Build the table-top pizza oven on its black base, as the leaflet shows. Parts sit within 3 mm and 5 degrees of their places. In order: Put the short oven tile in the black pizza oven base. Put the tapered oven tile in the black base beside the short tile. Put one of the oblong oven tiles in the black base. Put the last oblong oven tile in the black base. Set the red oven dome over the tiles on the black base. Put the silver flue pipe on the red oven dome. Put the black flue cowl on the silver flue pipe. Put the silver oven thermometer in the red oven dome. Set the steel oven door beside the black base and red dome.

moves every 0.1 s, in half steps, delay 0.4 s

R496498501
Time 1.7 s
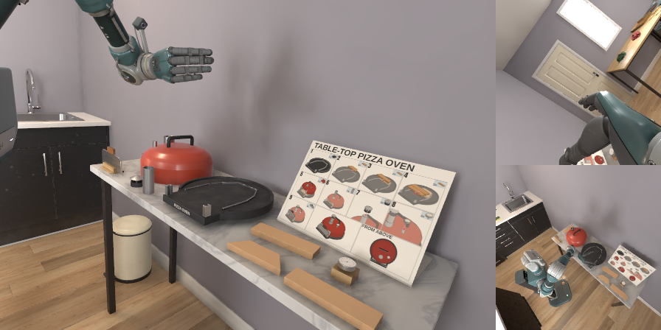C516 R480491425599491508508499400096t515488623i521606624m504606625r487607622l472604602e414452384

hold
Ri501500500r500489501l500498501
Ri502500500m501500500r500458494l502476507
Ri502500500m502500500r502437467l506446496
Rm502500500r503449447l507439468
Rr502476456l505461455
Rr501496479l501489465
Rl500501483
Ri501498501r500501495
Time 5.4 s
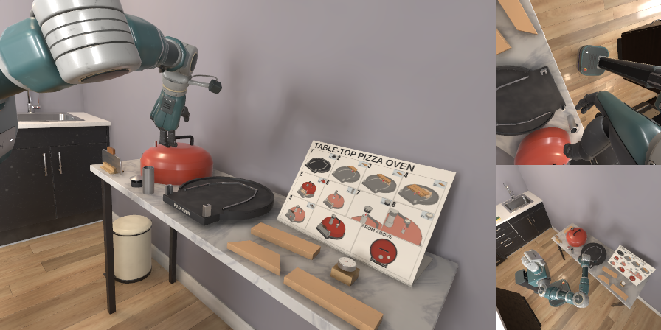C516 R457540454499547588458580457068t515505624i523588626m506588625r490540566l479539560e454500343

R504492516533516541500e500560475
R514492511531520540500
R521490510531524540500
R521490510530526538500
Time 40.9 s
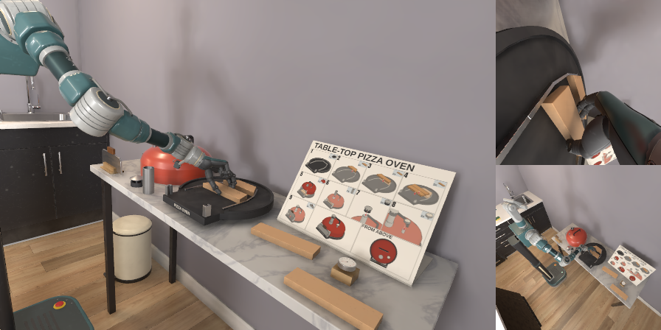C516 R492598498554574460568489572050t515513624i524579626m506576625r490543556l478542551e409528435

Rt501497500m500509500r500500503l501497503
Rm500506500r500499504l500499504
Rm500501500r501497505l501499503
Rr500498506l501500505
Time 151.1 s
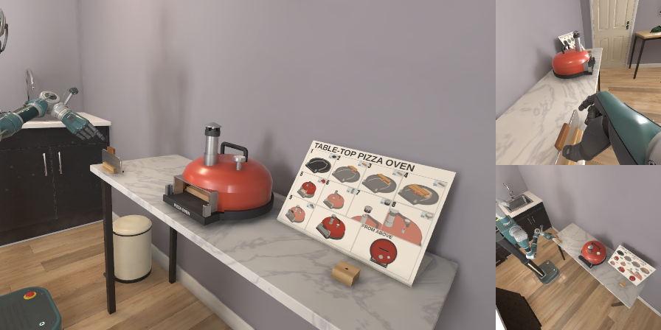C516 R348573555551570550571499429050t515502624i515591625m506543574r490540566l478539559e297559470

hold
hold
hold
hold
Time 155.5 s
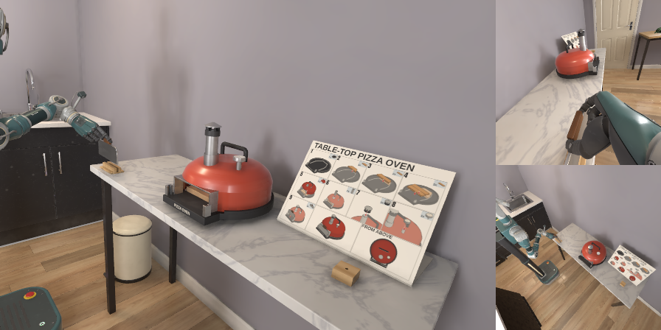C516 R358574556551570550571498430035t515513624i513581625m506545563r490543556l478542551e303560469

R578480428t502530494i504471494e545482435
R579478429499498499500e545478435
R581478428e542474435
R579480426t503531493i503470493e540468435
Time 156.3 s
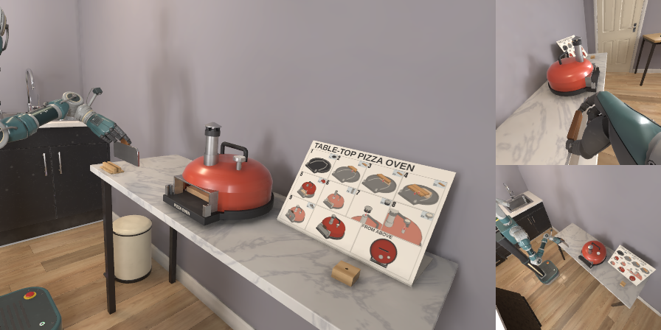C516 R388567530550571550572498431035t514512625i516581626m506545563r490543556l478542551e321554447

R578480428t504539490i506463490e530454445
R578478428499498499500t503537490i505464490e528452449
R581480428t503536491i505466491e527452453
R582482426t503534492i506467492e525454460
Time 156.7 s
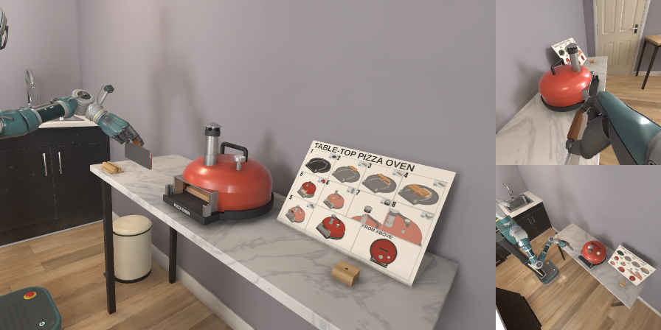C516 R409563512550571550572498431035t514513624i513581625m506545563r490543556l478542551e331543431

R582484426t502532493i505469493e523456466
R579488426e523458472
R579494426501500499500t503533492i503468492e524460476
R581498428e527464482
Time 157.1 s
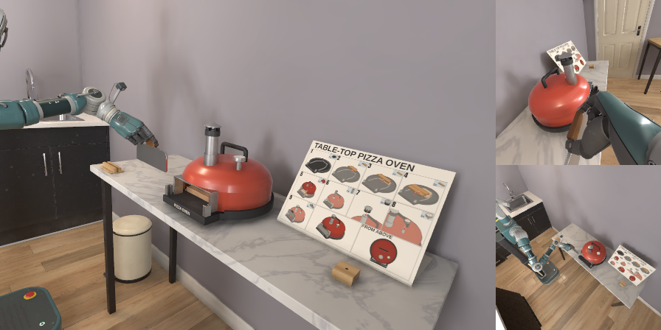C516 R425560498549571551573498432035t514513625i513581625m506545563r490543556l478542551e336536423

R576502432499500499500e528466489
R568504438499500499500e528470494
R554514449
R540526460
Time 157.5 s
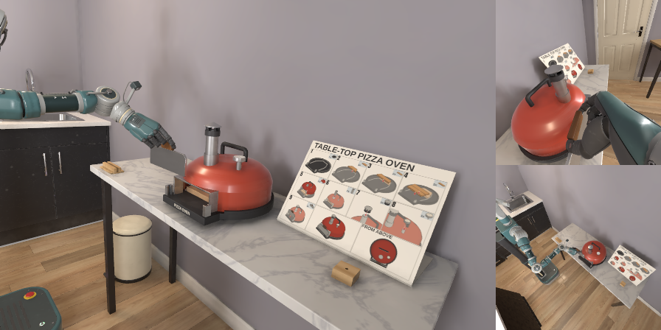C516 R445558480549570551573498432035t514513624i514581625m506545563r490543556l478542551e342525416

R521534479
R506534492
R497526500
R496516499
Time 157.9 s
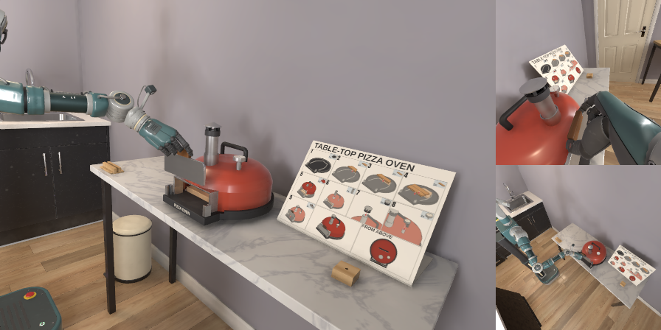C516 R459560468549570551574498432035t514513624i514581625m506545563r490543556l478542551e347520415

hold
R494500500t504534492i504467492
R496498501
hold
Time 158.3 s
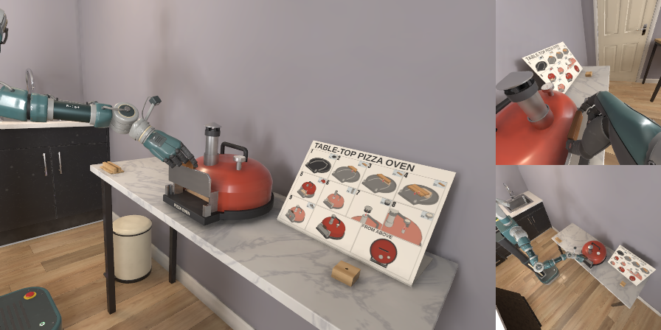C516 R462568465549570551573498432035t514513624i514581625m506545563r490543556l478542551e347524418

hold
R496500499
R496504499501502501500
R494506500
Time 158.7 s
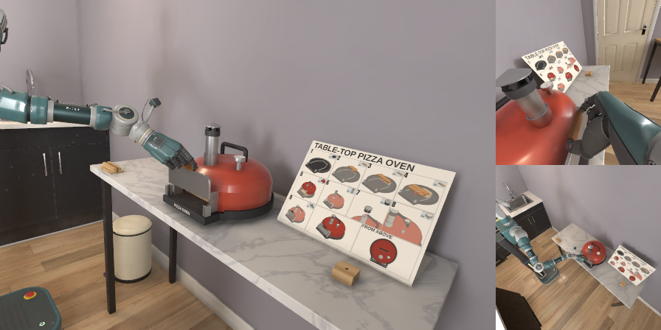C516 R462569465550570551573498432035t514513624i514581625m506545563r490543556l478542551e347524418

R494506500501502501500
R494504500501502501500e506496500
R497504500501502501500
R497504500
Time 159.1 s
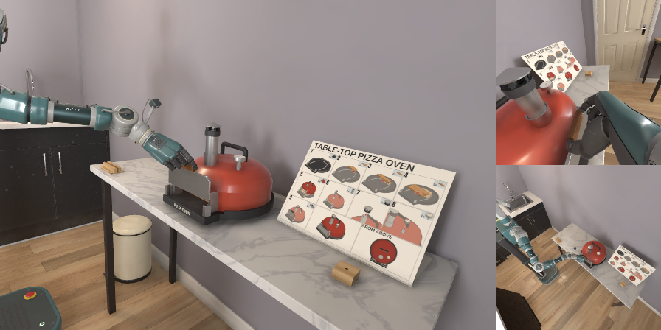C516 R462570465549570551573499431035t514513624i514581625m506545563r490543556l478542551e347525419

R497504500
hold
R496500501
R494502500
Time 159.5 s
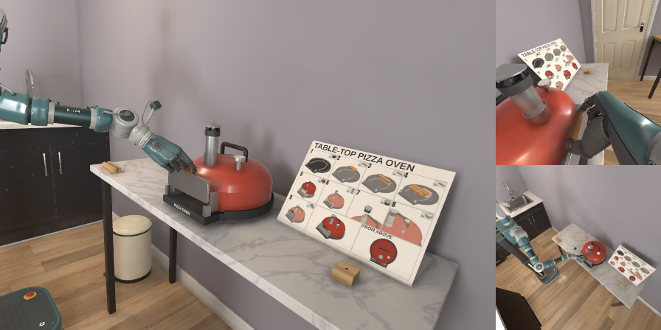C516 R462571465549571551572500430035t514513624i514581625m506545563r490543556l478542551e347525419

R496502499
hold
R497498500
hold
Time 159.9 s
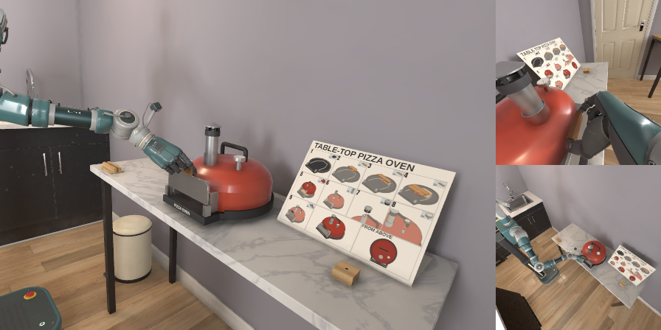C516 R462573465549571551572500431035t514513624i514581625m506545563r490543556l478542551e347526420

hold
hold
hold
hold
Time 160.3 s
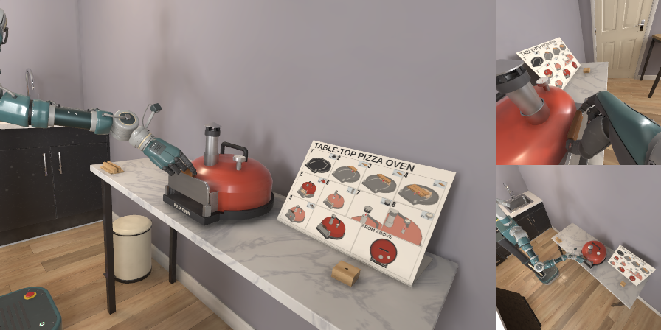C516 R462573465549570551572500431035t514513624i514581625m506545563r490543556l478542551e347526420

R494496500
hold
Rt505534492
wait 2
R497508500
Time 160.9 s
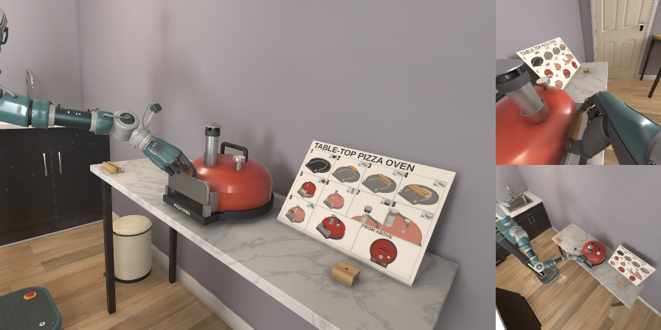C516 R461573465549571551572500430035t514513624i514581625m506545563r490543556l478542551e347526420

R497518500
R494524500501500501500
R496524501t503535491i504466491
R496522501
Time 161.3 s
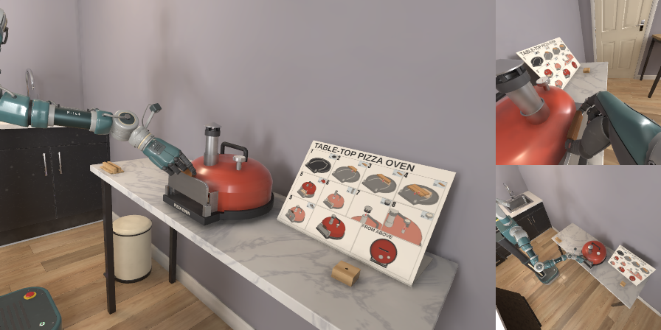C516 R461573465549570551572500431035t515512625i514581625m506545563r490543556l478542551e347526420

R496520501
R496512501
R496502501500502500500
hold
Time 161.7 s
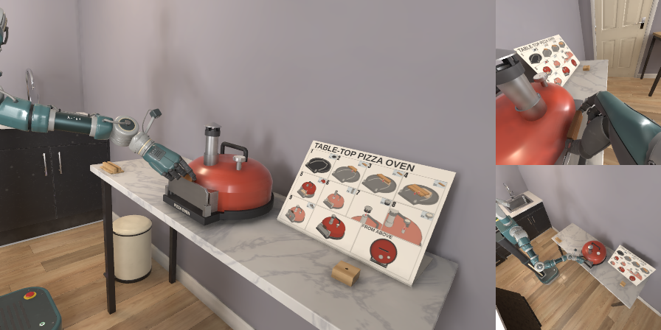C516 R461579465549570551572501431035t515513624i514581625m506545563r490543556l478542551e346529422

Rt504534492i505467492
R497500500t503526495i503475495
Rt501509499i501491499
Rt499500500i499500500
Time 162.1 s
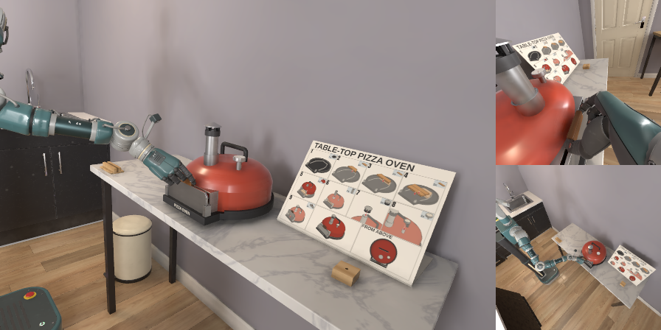C516 R461581465549570551572500430035t514513624i514581625m506545563r490543556l478542551e346530423

Rt500499500i499501500
Rt500499500i499502500
Rt500499500i499502500
Rt500494500i500505500m500500502r500499501l500499501
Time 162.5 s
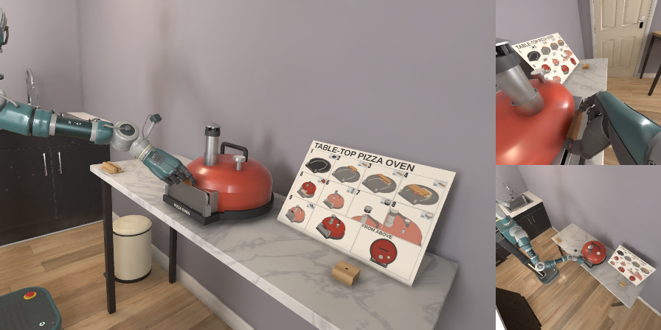C516 R461581465549570551571501430036t515512624i515582625m506545563r490543556l478542551e346530423

Rt501489499i501510500m500499506r500499502l500500503
Rt501492500i501507500m500500506r500498506l500499504
Rt501497500i501503500m500500506r500499504l501497504
Rm500500505r500498506l501498505
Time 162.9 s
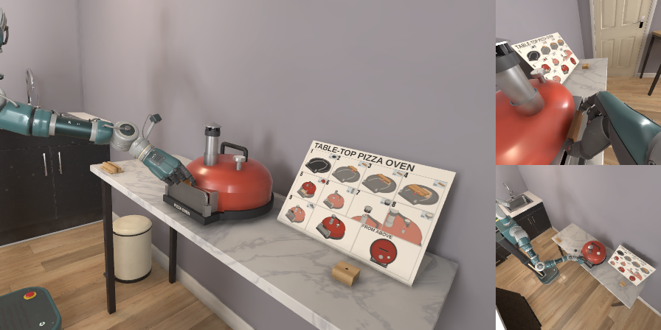C516 R461581465549571551571501430040t514509624i514584625m506545563r490543556l478542551e346530423

Rm500499505r500499505l500500503
R497498500t500501500l500501503
Rr500500502l501500502
R496496499l501500501
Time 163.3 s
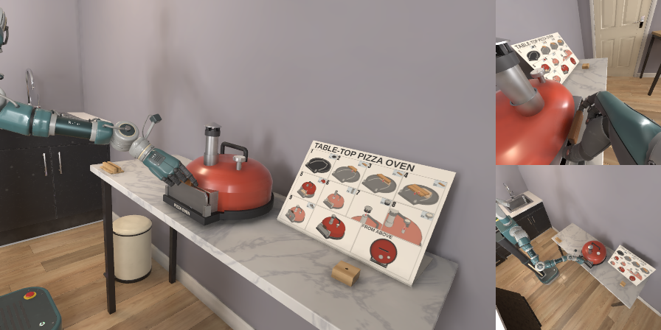C516 R461581465549571551571501430052t515501624i515592625m506544571r490541562l478539556e346530423

R484482487l501499501e496482479
R473466476e486470460
R466456469
R463454466
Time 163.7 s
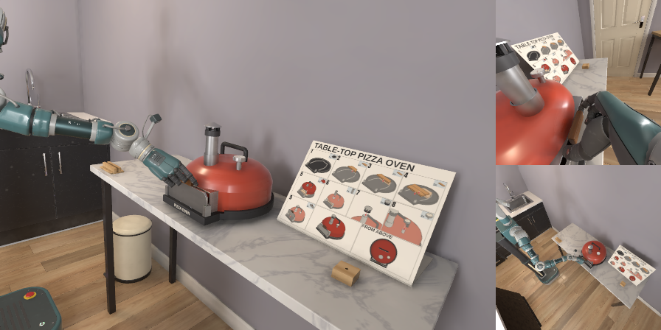C516 R461581465549571551571501430051t515502624i515592625m506543574r490540566l479540559e346530423

R458452460
R452454455
R448456451e452456452
R446454449
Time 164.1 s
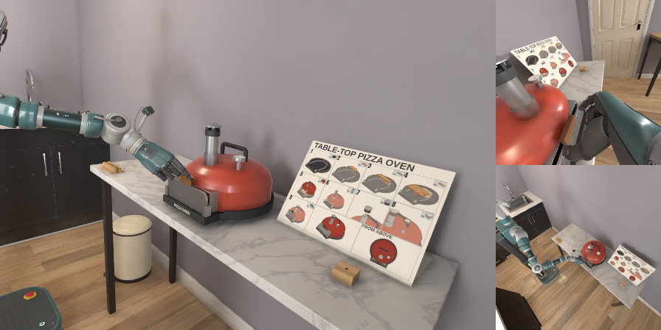C516 R455573458549570551571501430051t515502624i515592625m506543574r490540566l479539560e341524414

R448456448
R452460452e439484476
R462466465e448502490
R473476476e462510499
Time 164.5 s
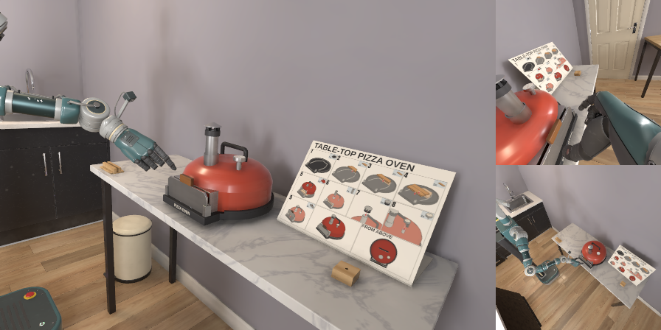C516 R446564449549571551571501430051t515502624i515592625m506543574r490540566l479539560e332518406

R487488490e482506501
R496498499e497502500
Re503500500
R500500503
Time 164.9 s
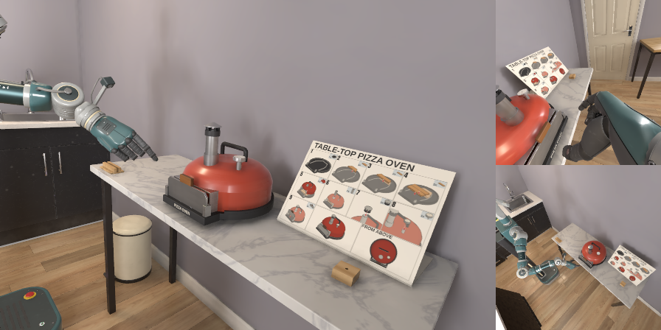C516 R436555439549570551571501430051t515502624i515592625m506543574r490540566l479539560e318514401

hold
hold
hold
hold
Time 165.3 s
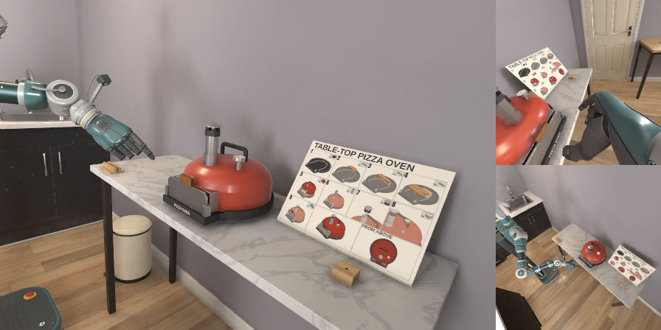C516 R436555438549570551571501430051t515502624i515592625m506543574r490540566l479539560e317515401

hold
hold
hold
hold
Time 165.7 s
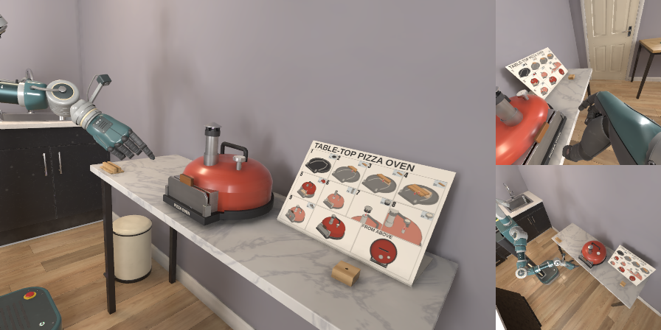C516 R436555438549570551571501430051t515502624i515592625m506543574r490540566l479539560e317515401

hold
hold
hold
hold
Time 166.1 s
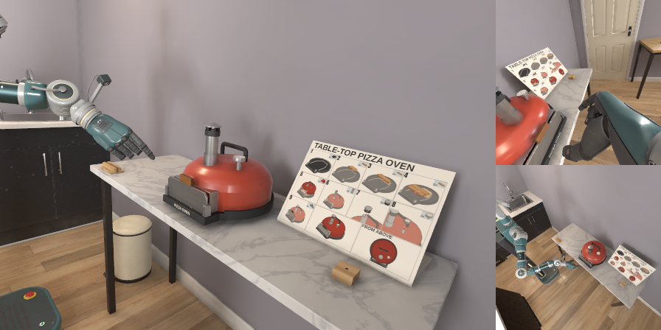C516 R436555438549570551571501430051t515502624i515592625m506543574r490540566l479539560e317515401

done
